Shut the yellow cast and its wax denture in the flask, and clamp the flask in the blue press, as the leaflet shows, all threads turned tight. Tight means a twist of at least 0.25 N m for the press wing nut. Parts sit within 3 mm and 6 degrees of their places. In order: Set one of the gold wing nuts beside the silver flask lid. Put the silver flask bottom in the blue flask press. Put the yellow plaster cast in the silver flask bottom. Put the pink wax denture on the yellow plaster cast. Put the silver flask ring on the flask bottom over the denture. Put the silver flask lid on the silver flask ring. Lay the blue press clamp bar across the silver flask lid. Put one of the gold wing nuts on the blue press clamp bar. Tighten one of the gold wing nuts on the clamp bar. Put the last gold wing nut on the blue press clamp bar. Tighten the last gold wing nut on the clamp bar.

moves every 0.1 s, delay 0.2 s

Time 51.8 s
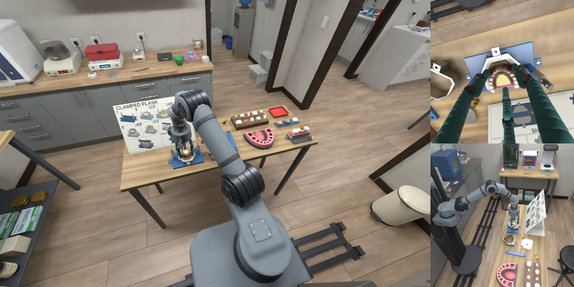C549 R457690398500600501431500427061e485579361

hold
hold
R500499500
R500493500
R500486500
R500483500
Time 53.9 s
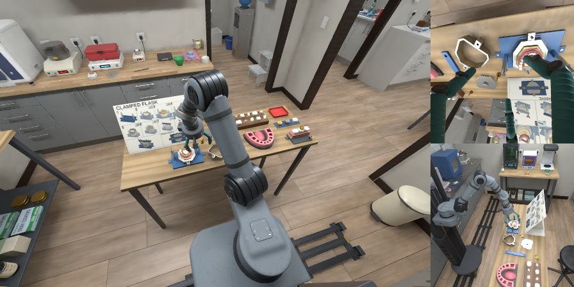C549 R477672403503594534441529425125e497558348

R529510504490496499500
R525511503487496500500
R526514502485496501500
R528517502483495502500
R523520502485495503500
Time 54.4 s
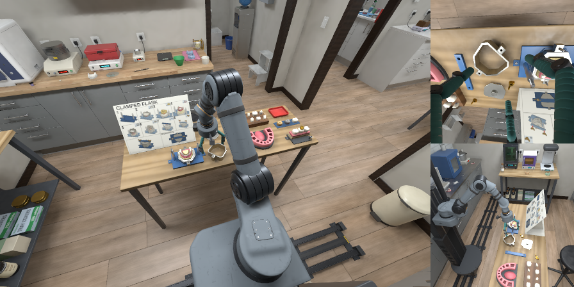C549 R495679406503599516449515415128e511562358

R516519501490497502500
R508512500495498501500
hold
hold
hold
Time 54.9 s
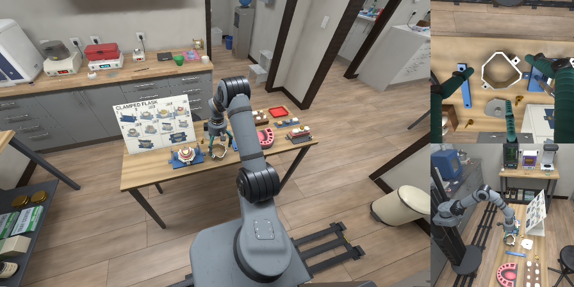C549 R503686407500600499453499412128e517571367

hold
R499509500
R500518499501500499500
R500524499
R500525500
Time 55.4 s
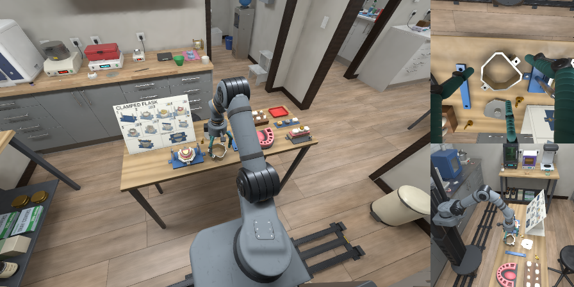C549 R503690407500600500453500412128e516573368

R500520500
R501512500
R500505500
hold
hold
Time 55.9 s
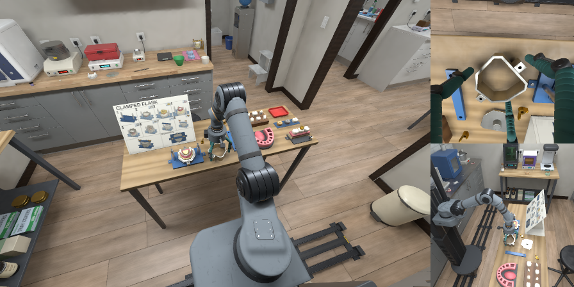C549 R503699406501600500453501412128e515579371

R500499500500500500460
R500500500500500500460
R500500500500500500460
R500500500500500500460
R500500500500500500460
R500500500500500500490
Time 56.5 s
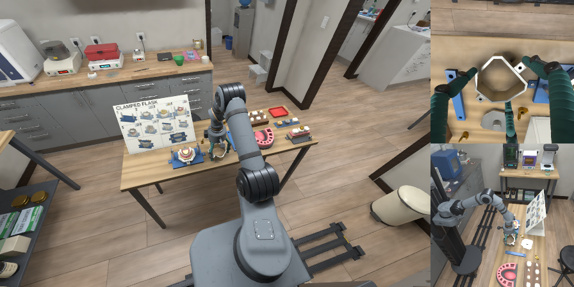C549 R502699406501600501453501412114e515578371

R500500500500500500490
R500500500500500500490
R500498500
R499491498500502500500
R498481494500505500500
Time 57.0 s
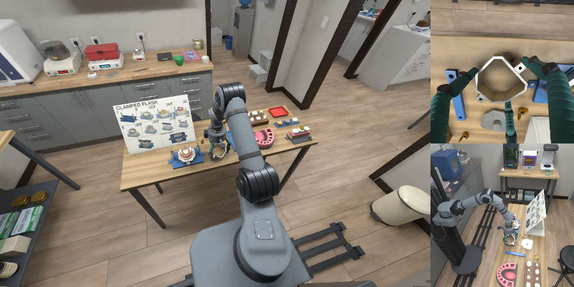C549 R502698406501600501453501412113e515578371

R493473483500515500500
R489469471500525500500
R485474462500531500500
R483481458499535500500
R483485457499537500500
